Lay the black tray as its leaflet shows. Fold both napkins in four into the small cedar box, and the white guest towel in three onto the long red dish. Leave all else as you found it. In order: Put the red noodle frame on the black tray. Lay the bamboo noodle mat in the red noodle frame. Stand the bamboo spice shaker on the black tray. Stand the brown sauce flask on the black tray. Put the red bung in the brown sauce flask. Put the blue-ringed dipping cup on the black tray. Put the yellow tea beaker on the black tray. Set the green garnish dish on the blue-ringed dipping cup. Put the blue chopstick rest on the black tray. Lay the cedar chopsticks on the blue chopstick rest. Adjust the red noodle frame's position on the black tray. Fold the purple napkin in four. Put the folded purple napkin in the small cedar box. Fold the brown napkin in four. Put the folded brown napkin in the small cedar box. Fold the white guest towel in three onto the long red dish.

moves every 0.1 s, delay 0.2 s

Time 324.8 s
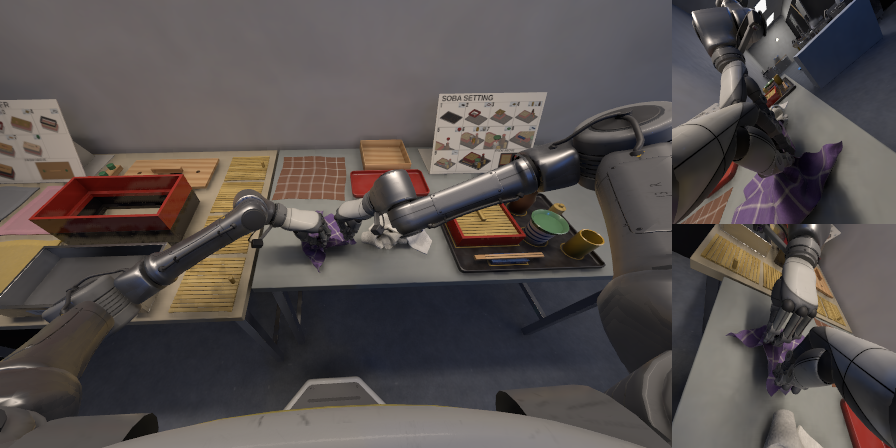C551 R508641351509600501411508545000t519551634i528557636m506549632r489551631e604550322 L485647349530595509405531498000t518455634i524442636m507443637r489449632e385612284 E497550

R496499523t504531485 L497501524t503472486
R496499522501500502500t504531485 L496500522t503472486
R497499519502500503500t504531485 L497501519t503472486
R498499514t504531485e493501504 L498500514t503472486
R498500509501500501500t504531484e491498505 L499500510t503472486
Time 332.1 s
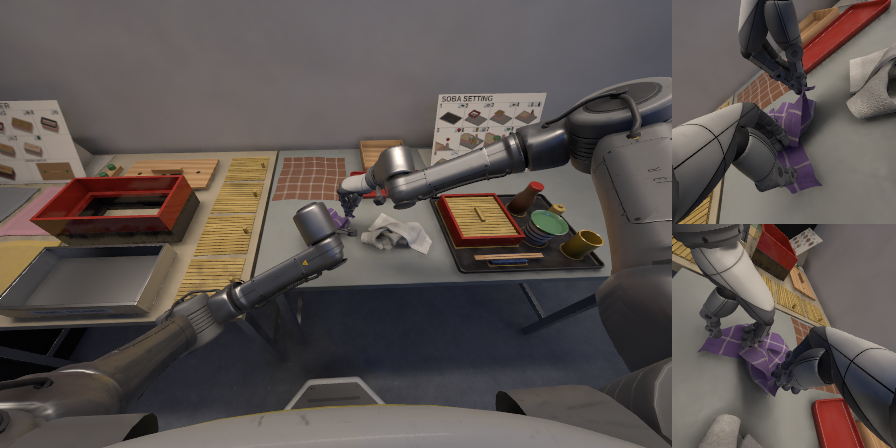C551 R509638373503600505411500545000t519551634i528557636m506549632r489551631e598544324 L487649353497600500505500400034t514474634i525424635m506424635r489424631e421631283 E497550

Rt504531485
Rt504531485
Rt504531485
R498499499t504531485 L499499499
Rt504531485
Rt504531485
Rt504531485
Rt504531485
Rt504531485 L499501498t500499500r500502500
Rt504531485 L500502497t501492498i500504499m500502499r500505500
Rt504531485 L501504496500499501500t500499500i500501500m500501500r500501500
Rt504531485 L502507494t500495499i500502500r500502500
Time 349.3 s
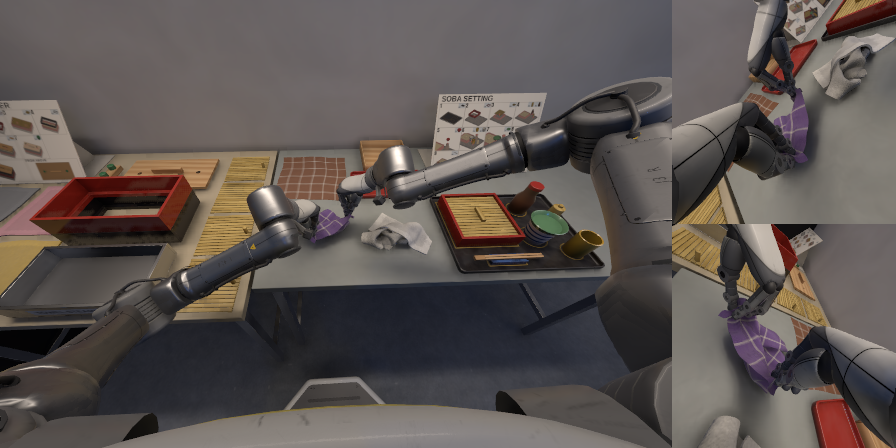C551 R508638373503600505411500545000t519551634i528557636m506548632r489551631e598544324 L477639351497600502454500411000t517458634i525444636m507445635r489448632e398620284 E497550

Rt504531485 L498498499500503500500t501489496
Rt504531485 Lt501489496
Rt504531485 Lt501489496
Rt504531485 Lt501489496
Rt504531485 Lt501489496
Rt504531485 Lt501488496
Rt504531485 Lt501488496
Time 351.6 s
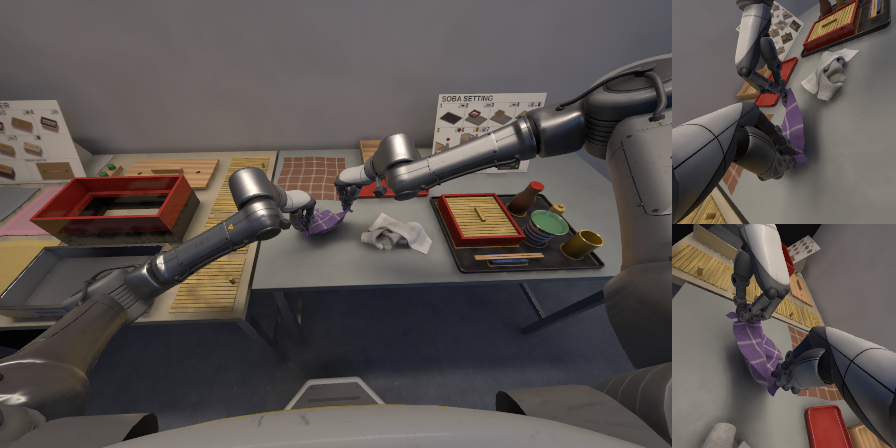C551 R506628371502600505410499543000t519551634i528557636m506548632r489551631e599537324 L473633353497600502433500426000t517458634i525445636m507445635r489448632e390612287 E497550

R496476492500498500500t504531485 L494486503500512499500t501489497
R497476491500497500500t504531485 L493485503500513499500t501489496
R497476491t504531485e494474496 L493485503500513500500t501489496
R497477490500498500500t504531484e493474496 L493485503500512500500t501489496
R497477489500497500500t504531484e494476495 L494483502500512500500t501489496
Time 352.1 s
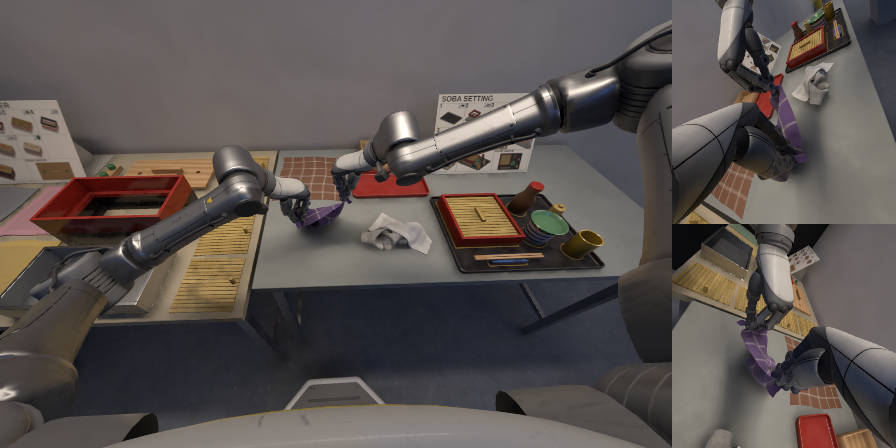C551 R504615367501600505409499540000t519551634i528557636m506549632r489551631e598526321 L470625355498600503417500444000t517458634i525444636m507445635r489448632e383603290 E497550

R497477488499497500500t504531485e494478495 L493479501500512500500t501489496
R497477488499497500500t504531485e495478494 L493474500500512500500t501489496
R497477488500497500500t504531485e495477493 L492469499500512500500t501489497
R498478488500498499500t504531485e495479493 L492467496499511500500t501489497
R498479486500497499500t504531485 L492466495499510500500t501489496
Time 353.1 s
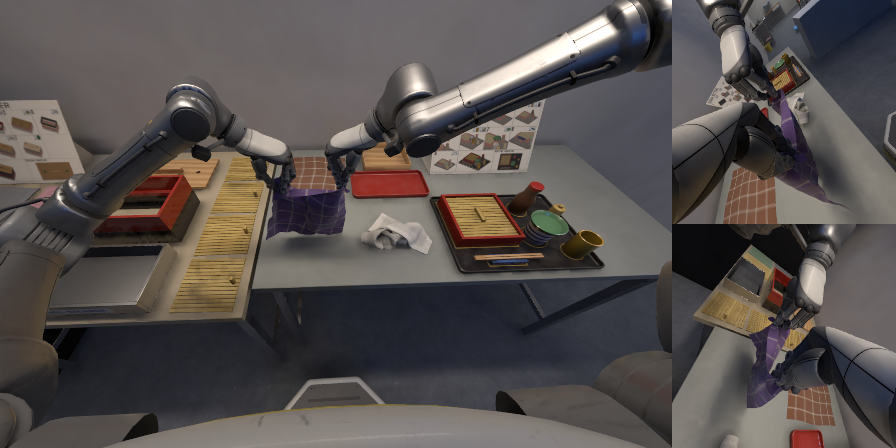C551 R502593354501600505405499531000t519552634i528557636m506549632r489551631e598504313 L462596353500600504401500483000t517458634i525444636m507445635r489448632e376580298 E497550

R501498479499498500500t504530485 L500493473500503501500t501489497
R501499484499498500500t504530485 L500497479499502500500t501489497
R501499489t503530485 L500499486t501489496
R500499494500499500500t503530485 L500500492499501500500t501489496
Rt503530485 Lt501489496
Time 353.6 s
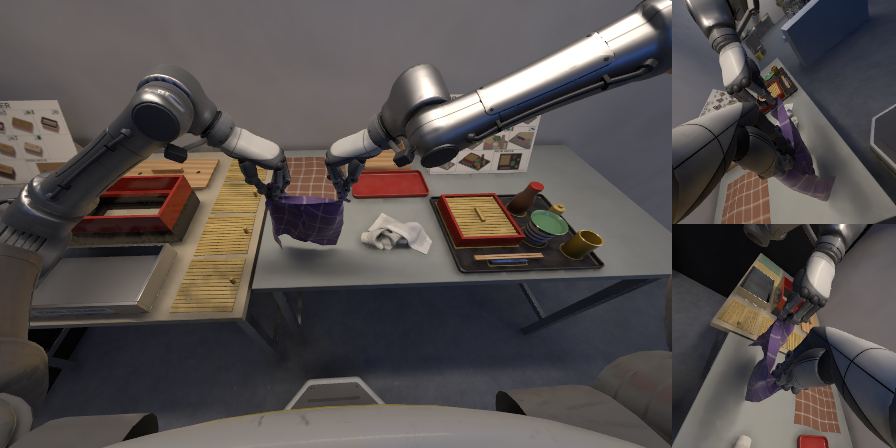C551 R502591344501600505403499526000t519552634i528557636m506549632r489551631e602503310 L462591341500600504400500491000t517457634i525444636m507445635r489448632e371576295 E497550

Rt503530485 L501499499t501489496
Rt503530485 Lt501489496
Rt503530485 Lt501489496
Rt503530485 Lt501489496
Rt503530485 Lt501489497
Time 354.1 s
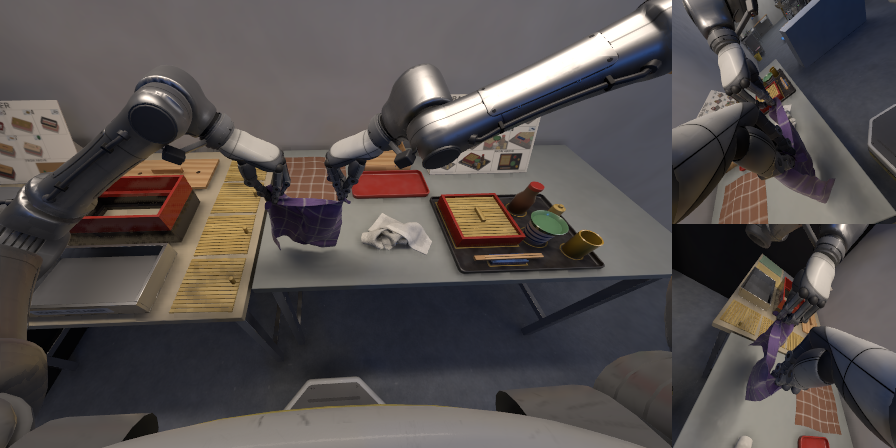C551 R502591343501600505403500526000t519552634i528557636m506549632r489551631e603503310 L462591340500600504400500492000t517458634i525444636m507445635r489448632e371576295 E497550

Rt503530485 Lt501489497
Rt503530485 Lt501489496
Rt503530485 Lt501489496
R502500498t503530485 Lt501489496
Rt503530485 Lt501489496
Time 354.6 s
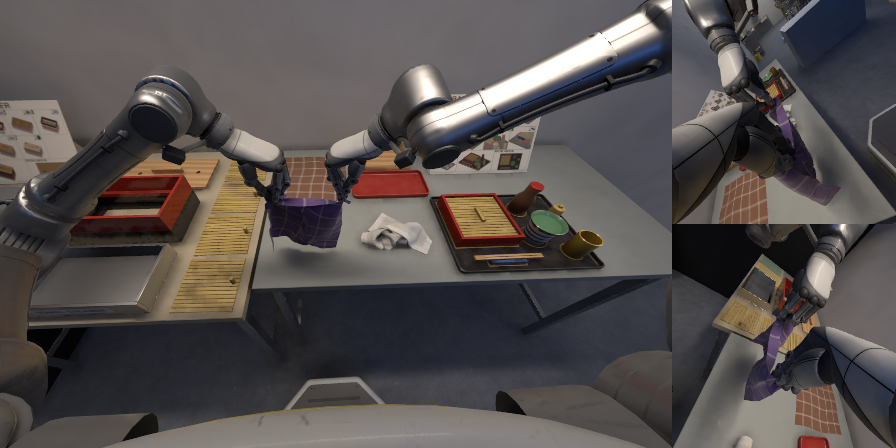C551 R502591343501600505403500526000t519552634i528557636m506549632r489551631e603503310 L462591340500600504400500491000t517457634i525444636m507445635r489448632e371576295 E497550

Rt503530485 Lt501489496
Rt503530485 Lt501489496
Rt503530485 Lt501489496
Rt503530485 Lt501489496
Rt503530485 Lt501489496
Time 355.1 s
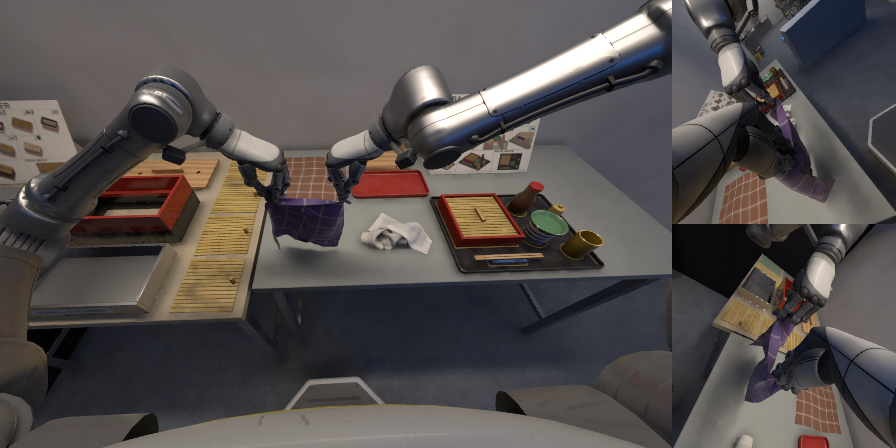C551 R503591343501600505403499526000t519552634i528557636m506549632r489551631e603503310 L462591340500600504400500491000t517457634i525444636m507445635r489448632e371576295 E497550

Rt503530485 Lt501489497
Rt503530485 Lt501489497
Rt503530485 Lt501489496
Rt503530485 Lt501489496
Rt503530485 Lt501489496
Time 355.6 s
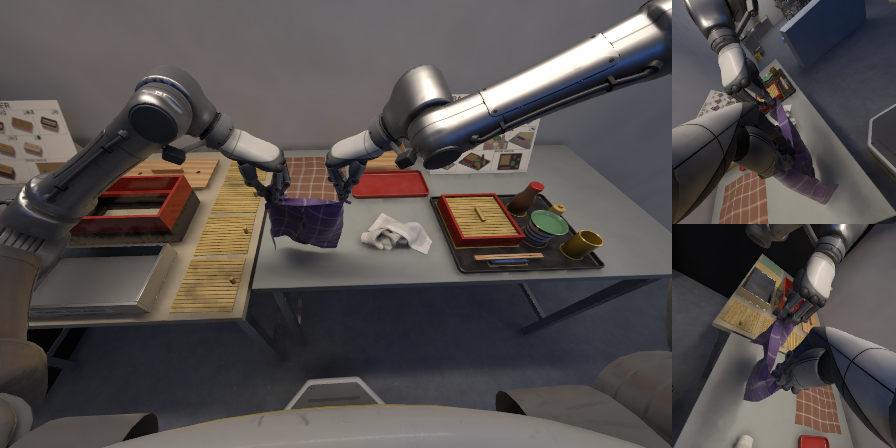C551 R503591343501600505403500526000t519552634i528557636m506549632r489551631e603503310 L462591340500600504400500491000t517457634i525444636m507445635r489448632e371577295 E497550

Rt503530485 Lt501489496
Rt503530485 Lt501489496
Rt503530485 Lt501489496
R500502500500499500500t503530485e495498502 L500503499t501489496
R499505501500497500500t503530485e493498504 L500508500t501489496
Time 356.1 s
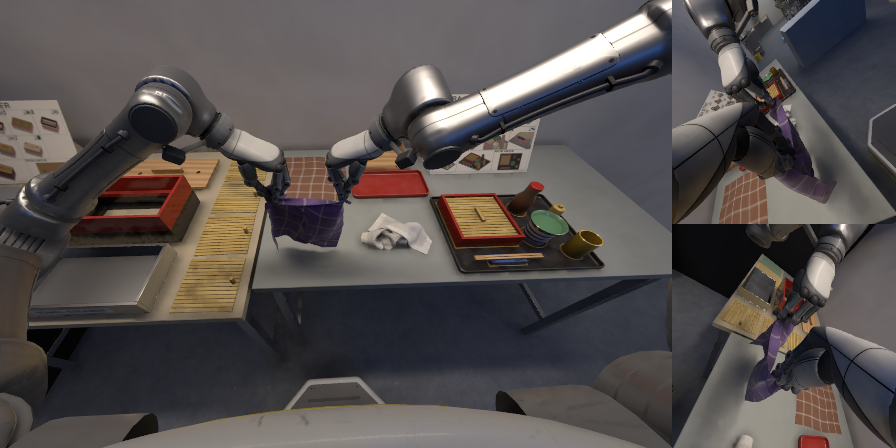C551 R503591343501600505403500526000t519552634i528557636m506549632r489551631e603503310 L462591340500600504400500491000t517457634i525444636m507445635r489448632e371576295 E497550

R499509502500494500500t503530485e491500506 L500514501t501489496
R499513504500492500500t503530485e488502508 L501520502500501500500t501489497
R498515508500493500500t503530485e485503510 L501525504t501489497
R498515515500494500500t503530485 L501528505501501500500t501489496
R498513520500496500500t503530485 L501528507501502500500t501489496
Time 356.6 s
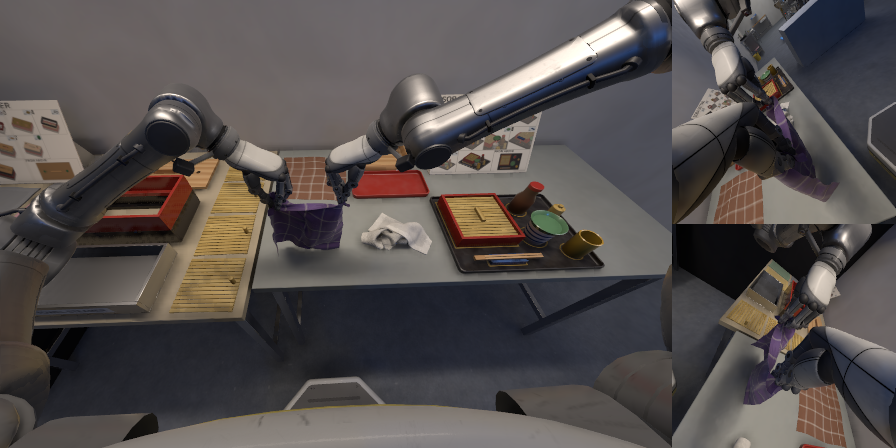C551 R502596345500600505401500517000t519552634i528557636m506548632r489551631e600503312 L462599341500600503400500492000t517457634i525444636m507445635r489448632e371580293 E497550

R498510524t503530485 L500527512t501489496
R499509526t503530485 L500522519t501489496
R499509527t503530485 L500516524t501489496
R500508527t503530485e493520512 L499511527t501489496
R500508527t503530485e492520512 L499509528t501489496
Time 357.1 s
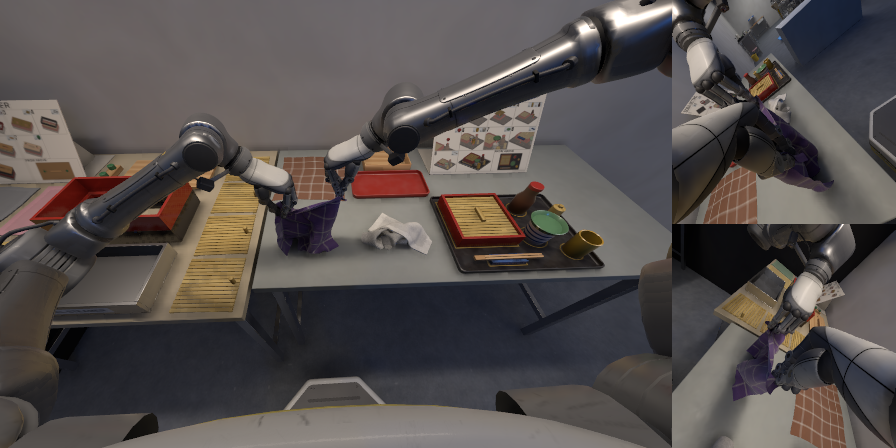C551 R501603358500600505401500512000t519552634i528557636m506548632r489551631e595509318 L462613349500600503400500494000t517457634i525444636m507445635r489448632e374588292 E497550

R499508526t503530485 L499508529t501489496
R499509526t503530485 L499508529t501489496
R499510526t503530485 L499509529t501489496
R500512526t503530485 L499509528t501489496
R500514524t503530485 L498510528t501489496
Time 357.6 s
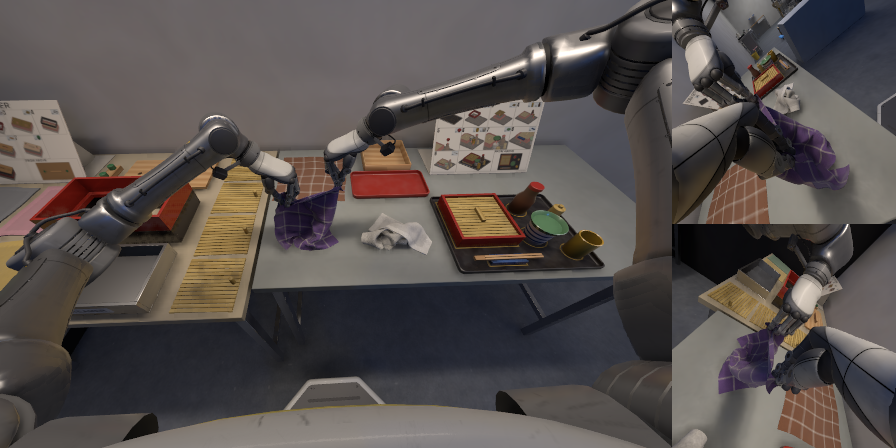C551 R500608373500600504401500512000t519552634i528557636m506548632r489551631e591521323 L461619365500600503400500494000t517457634i525444636m507445635r489448632e381588299 E497550

R499515523t503530485e485524511 L498511528501500500500t501489496
R499516522t503530485e484523510 L499514526t501489496
R499518521t503530485 L499516524t501489496
R499520519t503530485 L499518523t501489496
R500521518t503530485 L500519522t501489497
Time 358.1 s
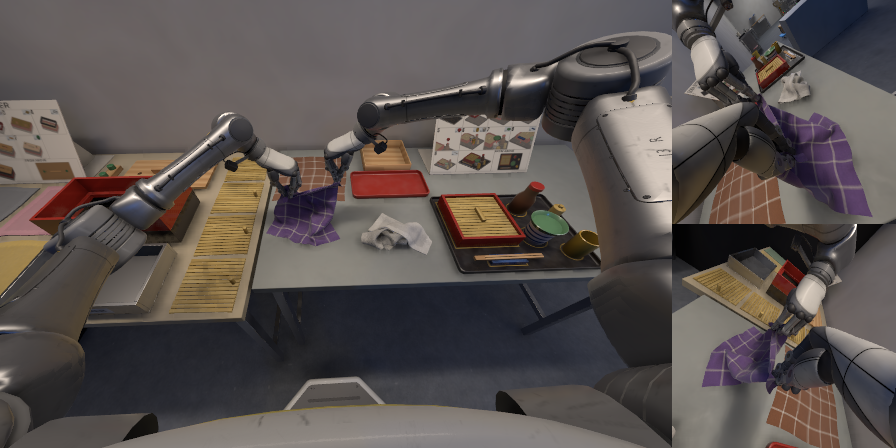C551 R499617387500600504401500512000t519552634i528557636m506548632r489551631e585533328 L460626381500600503400500495000t517457634i525444636m507445635r489448632e391588305 E497550

R500523516t503530485 L500520521t501489497i498509497
R499524513t503530485 L499522520t501489496
R500524510t503530485e484524504 L499522517t501489496
R500522509t503530485e484521503 L500520514t501489496
R500518506t503530485 L500517510t501488496
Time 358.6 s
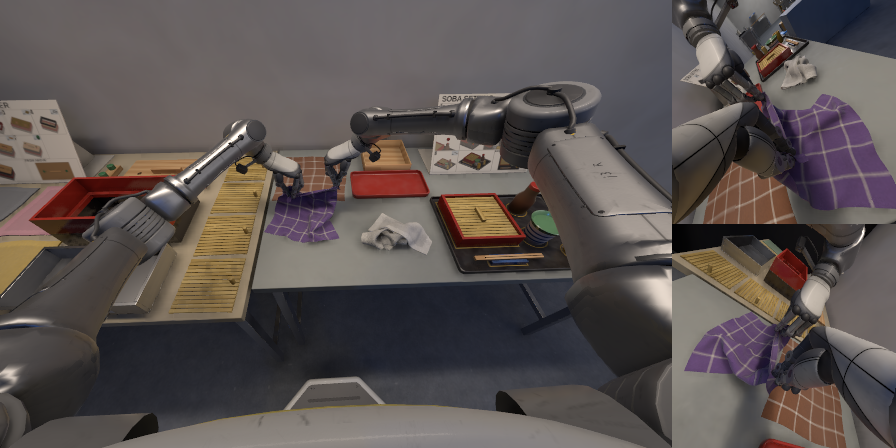C551 R499630396500600504401500512000t519552634i528557636m506548632r489551631e578547331 L459639393500600503400501495000t517458634i525444636m507445635r489448632e402588311 E497550

R500513504t503530485 L499512507t501488496
R500507502t503530485 L500506503t501488496
Rt503530485 L500501500t501488496
R500499498t503530485 Lt501488496
Rt503530485 Lt501488496
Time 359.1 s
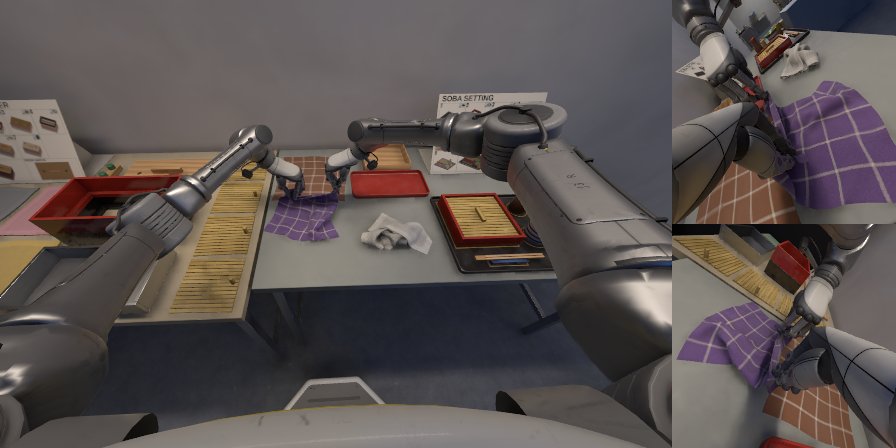C551 R498638400500600505401500512000t519552634i528557636m506548632r489551631e573554332 L459646398500600503400500494000t517458634i525444636m507445635r489448632e409588314 E497550

Rt503530485 L500499499t501488496
Rt503530485 Lt501488496
Rt503530485 Lt501488496
Rt503530485 Lt501488496
Rt503530485 Lt501488496
R500497498t503530485 L500498497t501488496
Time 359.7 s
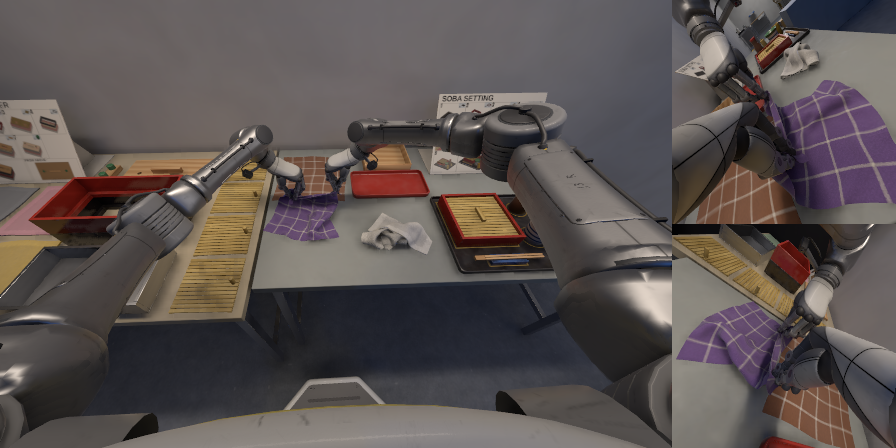C551 R498638400500600505401500512000t519552634i528557636m506548632r489551631e573554332 L459646398500600504400500494000t517458634i525444636m507445635r489448632e410588314 E497550

Rt503530485 Lt501488496
Rt503530485 Lt501488496
Rt503530485 Lt501488496
Rt503530485 Lt501488496
R501500498t503530485 Lt501488496
R501502496t503530485 L501500496t501488496
R501506493t503530485 L501502494t501488496
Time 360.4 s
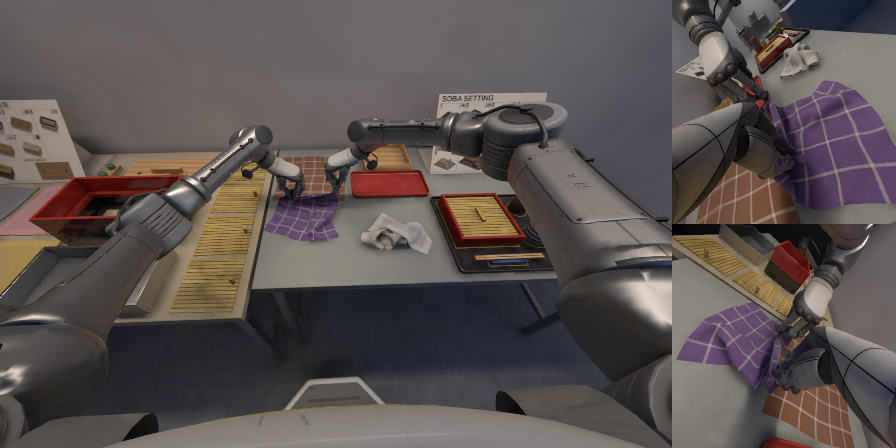C551 R498638400500600505401500512000t519552634i528557636m506548632r489551631e573554332 L459646398500600504400500494000t517458634i525444636m507445635r489448632e409589314 E497550

R502512489t503530485 L501505490t501488496
R503516486t503530485 L502506488t501488496
R503518485t503530485 L503507487t501488496
R503517486501499499500t503530485 L503506488t501488496
R503513489t503530485e500505499 L502506490t501488496
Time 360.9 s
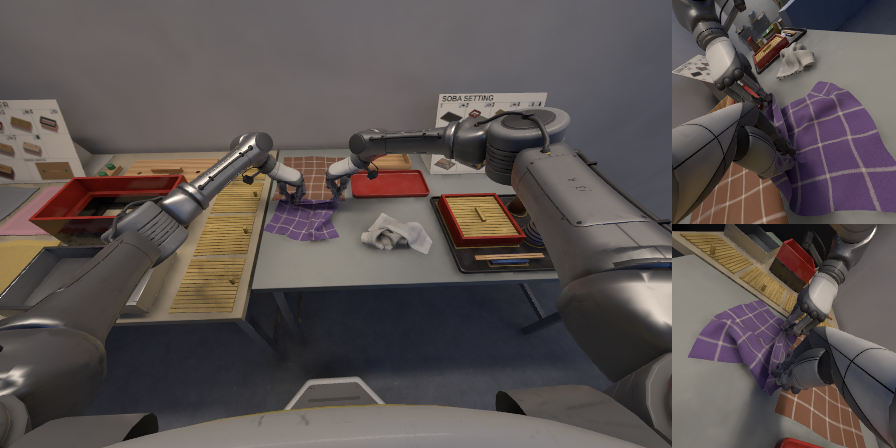C551 R499644395500600505401500512000t519552634i528557636m506548632r489551631e576556332 L460648394500600504400500494000t517458634i525444636m507445635r489448632e407592312 E497550

R501507493500500500500t503530485e497503500 L501503493t501488496
Rt503530485e497506500 L500501496499500500500t501488496
R500500497t503530485 Lt501488496
Rt503530485 Lt501488496
Rt503530485 Lt501488496
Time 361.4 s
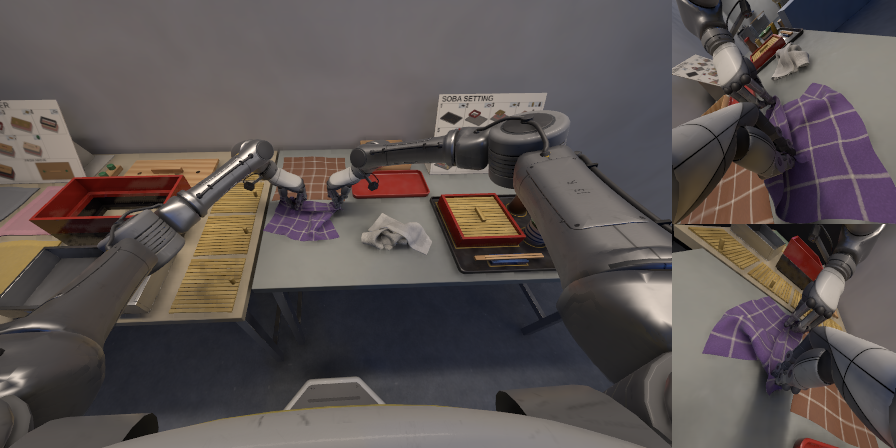C551 R500649392501600505401500512000t519552634i528557636m506548632r489551631e577557331 L461651391500600503400500494000t517458634i525444636m507445635r489448632e405595309 E497550

Rt503530485 Lt501488496
Rt502521490i494485493m500503500r500505501 Lt500494498i499504499m500499500r500496500
Rt498497498i497501498m501510501r500516501 Lt499506500i500491501m500488501r500487501
Rt496478500i498515499m501521503r500526502 Lt497516500i500486499m500485500r500478500
Rt495471501i498518499m501525503r500517500 Lt497518500i500479500m500481500r500483500
Rt496473501i498516499r500509498 Lt498512500i500482499r500490499
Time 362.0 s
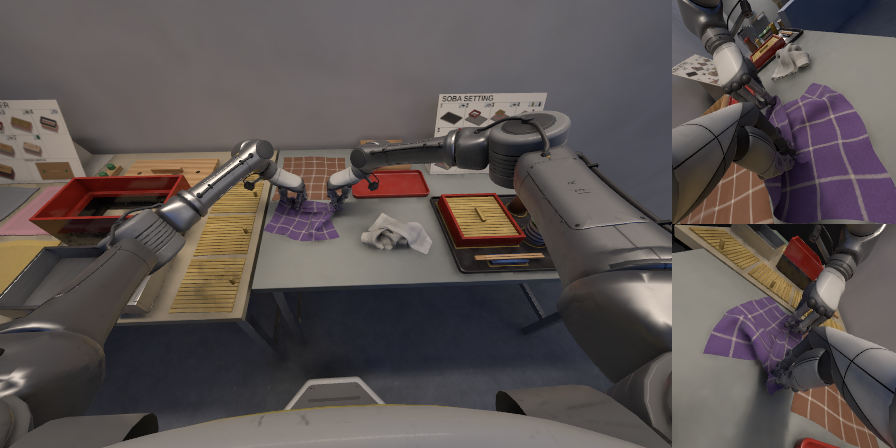C551 R500649392501600505401500512000t519553633i528559637m506552632r489558632e577557331 L461651391500600503400500494000t517459634i525444636m507441635r489443632e405594309 E497550

Rt498488500i499507500r500503498 Li500491499r500494499
Rt500497500
Rt500501500i500499500
hold
hold
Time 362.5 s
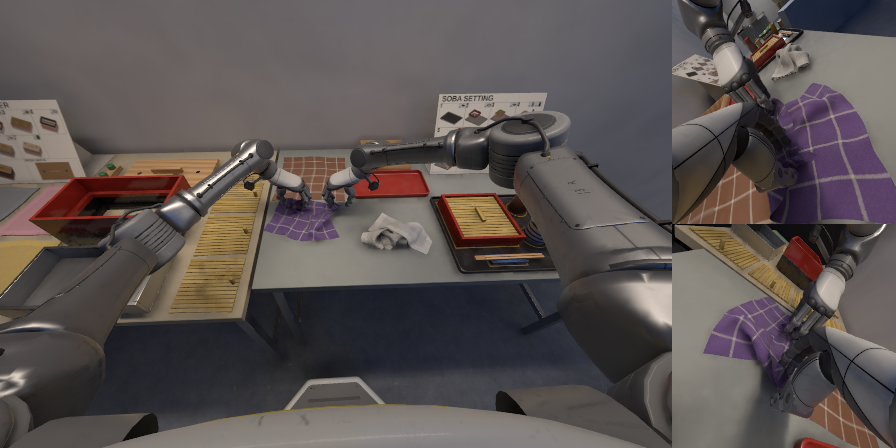C551 R500649392501600505401500512038t514523634i525578636m507577635r489577631e577557331 L461651391500600503400500494037t514476634i525423635m507423635r489423631e405594309 E497550

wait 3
R500494498500499500500 L500494498501501500500
R500487498500498500500 L499488497
R500480497499497500500 L498483497500501500500
R500477495499496500500 L497480496500502500500
R497480488499494501500e502493500 L494479491500504500500
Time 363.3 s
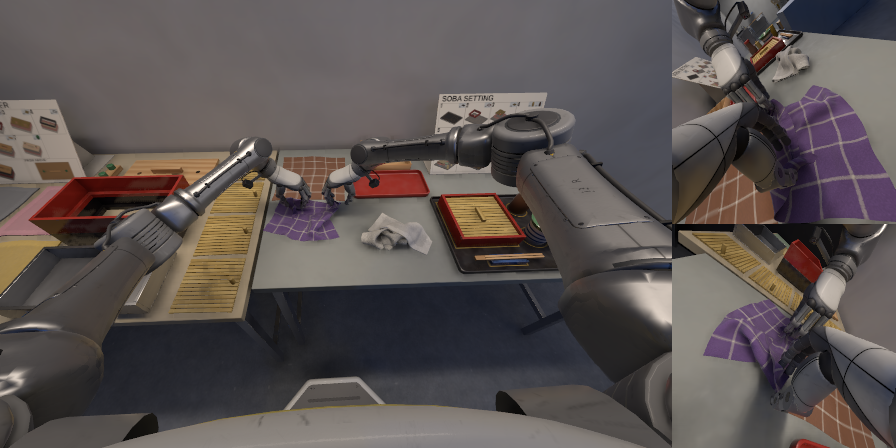C551 R500646391501600505400500510037t514524634i525577635m507577635r489577631e578556331 L460648390500600504400500495037t514476634i525423635m507423635r489422631e403594309 E497550

R493485479499491501500 L490481486500505500500
R490493473500491500500 L487490482500506500500
R489500470500491500500 L484498479500508500500e485498492
R489504469499491500500 L484503477499508500500
R489504470499492500500 L484504478499507500500
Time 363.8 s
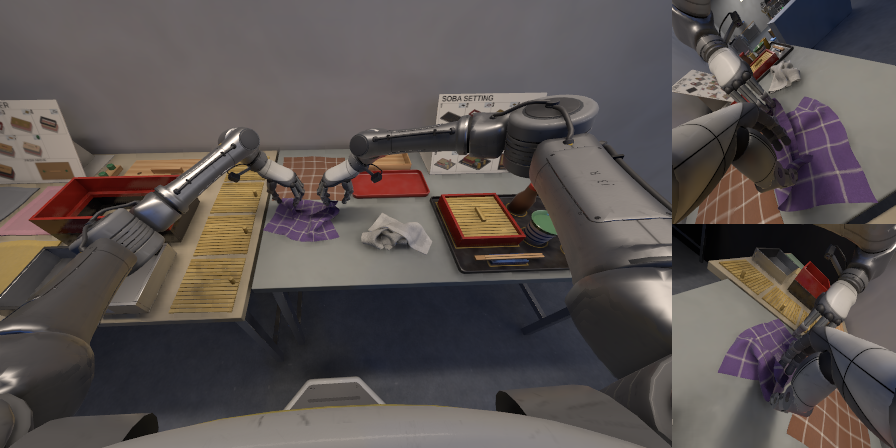C551 R497639382500600504400500496037t514524634i525577635m507577635r489577631e581551331 L455640384500600505400500504037t514476634i525423635m507423635r489422631e396592307 E497550

R490505470500492500500e497503501 L484506478499508500500
R490507471500491500500e496503501 L485507479500508500500
R492513478499493500500e494509501 L489512484499505500500
R494517485 L493515490499503500500
R497517491500499500500 L496515494
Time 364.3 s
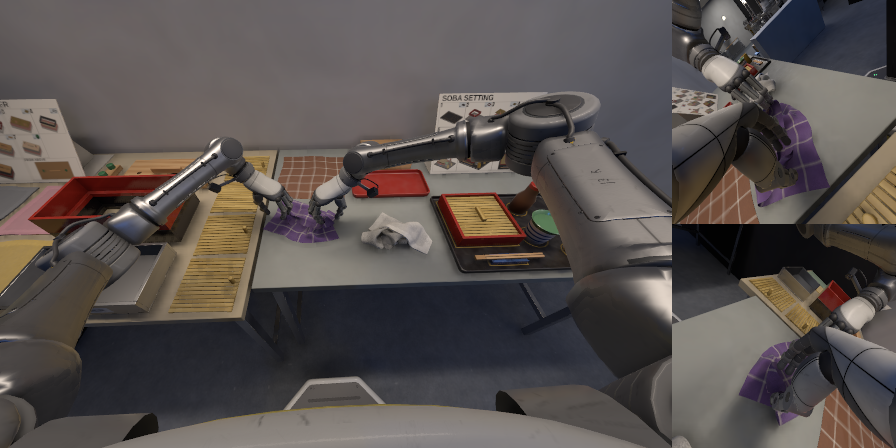C551 R491642367499600504402500480037t514524634i525577635m507577635r489577631e581550331 L447643373501600505402500519037t514476634i525423635m507423635r489422631e387593300 E497550

R499513495500499500500 L498511497
R500506497 L500505498
hold
hold
hold
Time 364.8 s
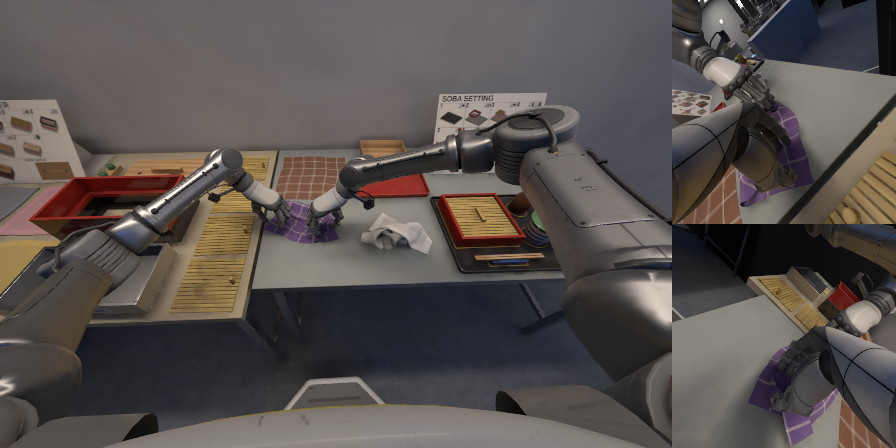C551 R489650364499600503403500477037t514524634i525577635m507577635r489577631e579555331 L445650371501600504402500520037t514476634i525423635m507423635r489422631e386596298 E497550

hold
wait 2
R501499500 L501499499
L501499500
hold
hold
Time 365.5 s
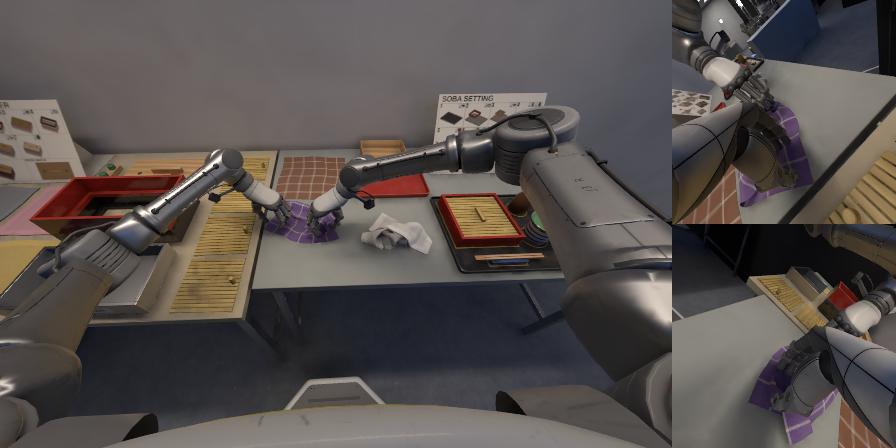C551 R490649364499600503403500477037t514524634i525577635m507577635r489577631e579555331 L445650371501600504402500520037t514476634i525423635m507423635r489422631e386596298 E497550

hold
R501500495499501500500
R503500492498502499500
R504499488496502499500
R504499486494503499500
R505500483493504499500
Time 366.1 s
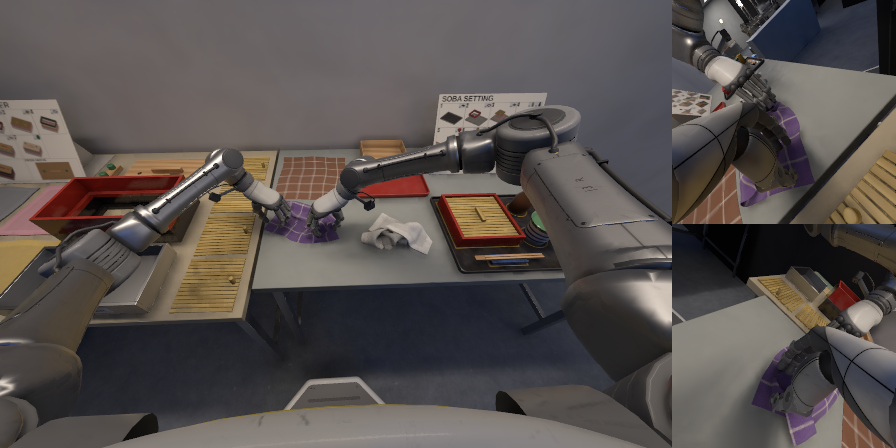C551 R490650362500600502402500479037t514524634i525577635m507577635r489577631e580555331 L445650371501600504402500520037t514476634i525423635m507423635r489422631e387596298 E497550

R506502483493505499500
R505508489495503499500e499506500
R503514499
R500510511499501500500
R498503519
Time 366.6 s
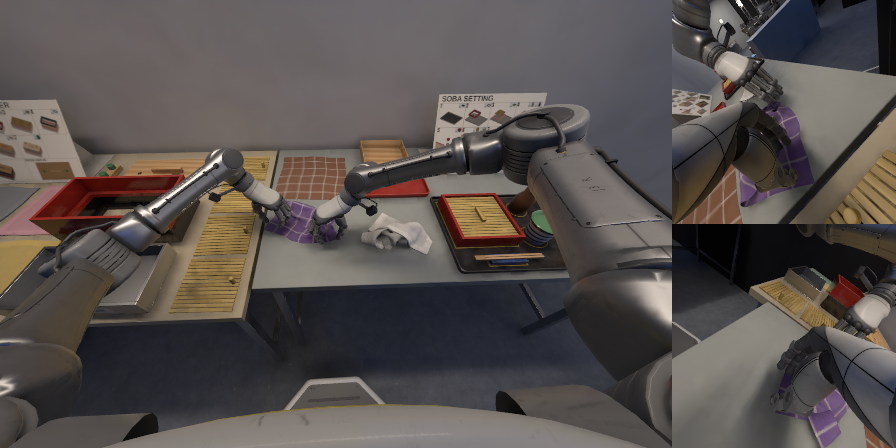C551 R493651355502600490401500485037t514524634i525577635m507577635r489577631e581555331 L445650371501600504402500520037t514476634i525423635m507423635r489422631e387596298 E497550

R498500523
R499499523
R499498523e482511503
R499498522501499500500
R498493512504497500500
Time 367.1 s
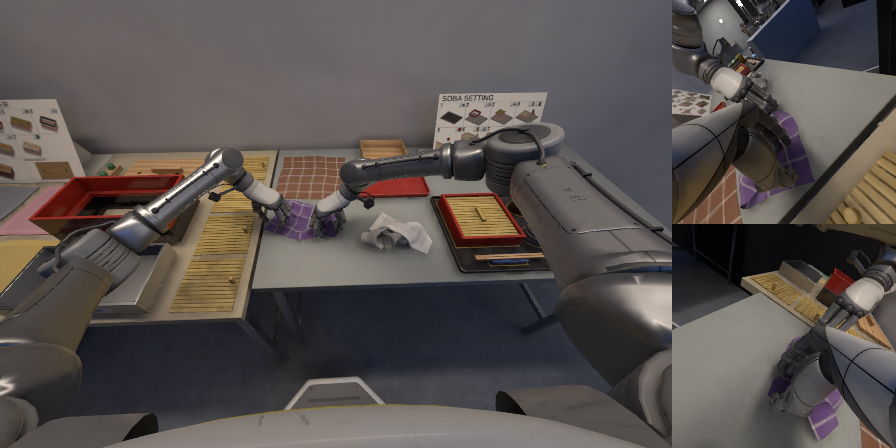C551 R492654365501599489401500486037t514524634i525577635m507577635r489577631e577562331 L445649371501600504402500520037t514476634i525423635m507423635r489422631e387596298 E497550

R500489500506496501500
R500485493508495501500
R500487489507495501500
R499493485505496501500
R499500482504499501500
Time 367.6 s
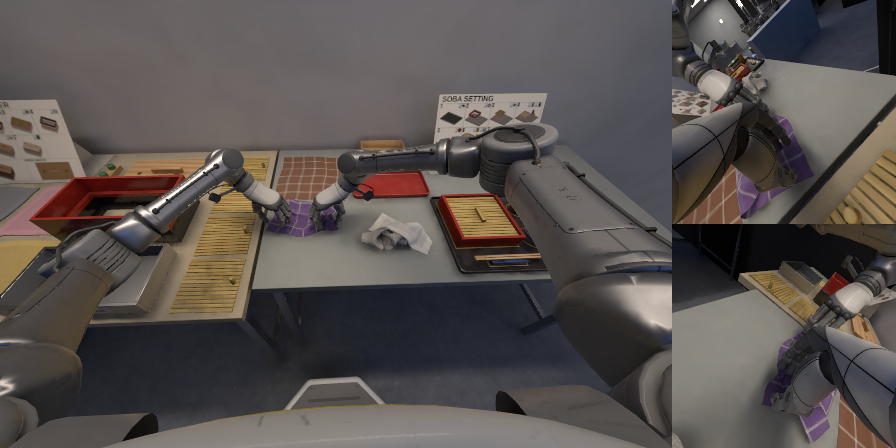C551 R491651370501600497402500480037t514524634i525577635m507577635r489577631e576561331 L445650371501600504402500520037t514476634i525423635m507423635r489422631e387596298 E497550

R499502483502500501500e503495500
R499501487501500501500e501497500
Re499499500
hold
hold
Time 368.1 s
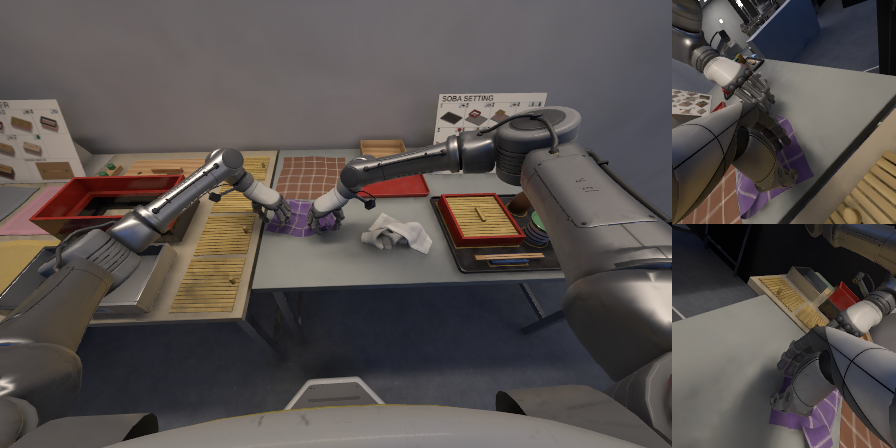C551 R490650363499600503403500477037t514524634i525577635m507577635r489577631e580555331 L445650371501600504402500520037t514476634i525423635m507423635r489422631e387596298 E497550

hold
hold
R501499501501501500500 L501500498
R501499505501502500500 L501501498
R502498509502503500500 L502503499
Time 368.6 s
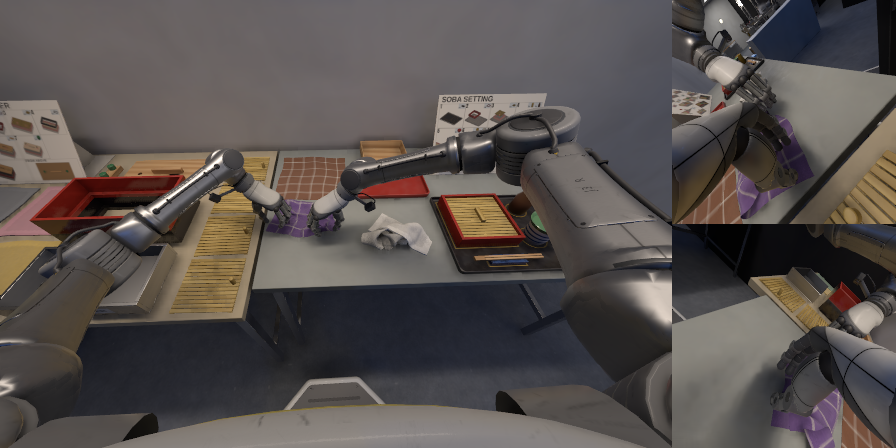C551 R490651363499600503403500477037t514524634i525577635m507577635r489577631e579556331 L445650371501600504402500520037t514476634i525423635m507423635r489422631e387596298 E497550

R502498513502505500500 L503505499500499500500
R503499514502505500500 L503505499
R502502513502505500500 L502505498
R501508509 L502505498
R500512505501502500500 L501505499
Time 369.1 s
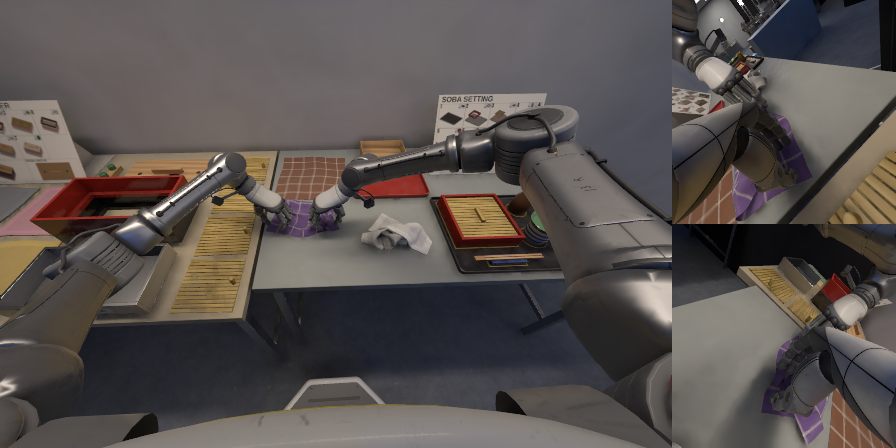C551 R491651370500600506401500485037t514524634i525577635m507577635r489577631e579555331 L446653371501600503402500520037t514476634i525423635m507423635r489422631e388597298 E497550

R501510502 L500504500
R501506499 L500502499
R501503498
L501499499
R500499499
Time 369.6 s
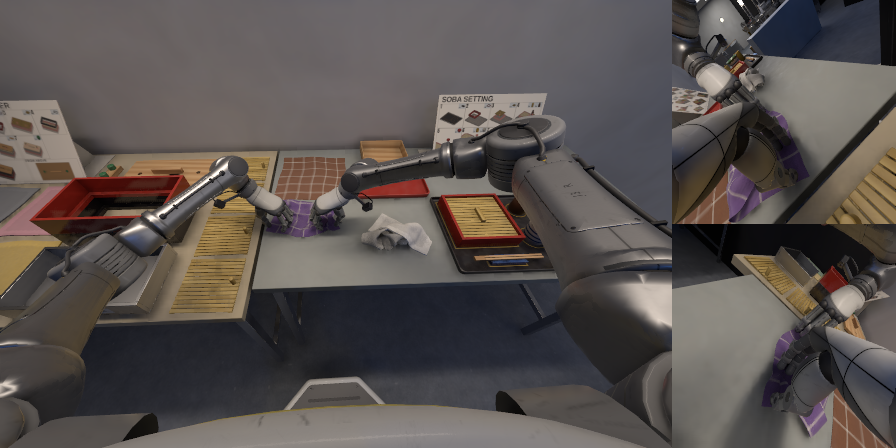C551 R491656372500600507401501488037t514524634i525577635m507577635r489577631e577559331 L446656371501600503402500520037t514476634i525423635m507423635r489422631e388599297 E497550

hold
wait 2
R501500498
R501501499 L500501499
R501503499 L500502499
R500503499 L501502499
